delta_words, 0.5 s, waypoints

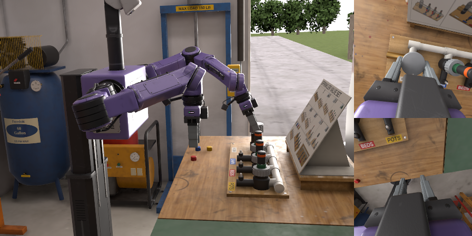R 41 369 1214, 0 100 0, -15 0 -99, 39. L 320 439 1635, 39 92 -6, -15 0 -99, 56. Base. Camera 553, -1 23 97, 100 4 0

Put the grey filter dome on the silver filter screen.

R right 0 tipaway 0 L right 1 down 8 close 10 B500500500
